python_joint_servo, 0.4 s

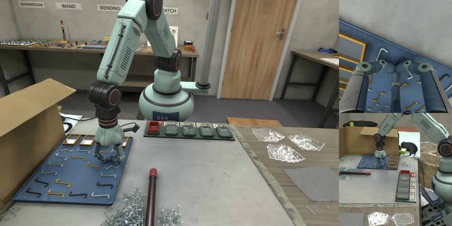R joints 20 33 99 6 38 -19, 453 -177 4, -1 0 -100, 99 -11 -1, 3, tips 0 -10 133, 6 5 133, -9 6 133. Torso joints 168. Base. Camera 1017 14 488, -89 1 -45, -1 100 4
arm.servo_j([0.353, 0.579, 1.736, 0.111, 0.656, -0.325])
arm.gripper.move(0.003)
arm.move_thumb(0.000, -0.010, 0.133)
arm.move_index(0.006, 0.005, 0.133)
arm.move_middle(-0.009, 0.006, 0.133)
torso.move(0.168)
base.move(0.000, 0.000, 0.000)

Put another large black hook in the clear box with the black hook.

arm.servo_j([0.352, 0.571, 1.739, 0.110, 0.660, -0.327])
arm.gripper.move(0.000)
arm.move_thumb(0.000, -0.002, 0.129)
arm.move_index(0.000, 0.000, 0.127)
arm.move_middle(-0.001, 0.001, 0.127)
